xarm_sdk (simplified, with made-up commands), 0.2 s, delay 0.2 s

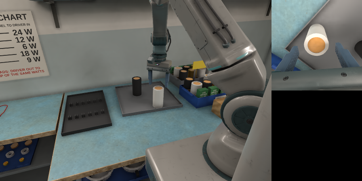R 531 20 141, 0 0 -100, 69 72 -1, 74. Base. Camera -161 333 486, 86 -24 -45, -28 -96 -3
arm.set_servo_cartesian([531.1, 19.8, 141.0, -179.7, -0.1, 136.4])
arm.set_gripper_position(575)
base.move(0.0, 0.0, 0.0)

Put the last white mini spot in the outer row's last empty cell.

arm.set_servo_cartesian([532.1, 18.0, 100.2, -179.7, -0.1, 136.4])
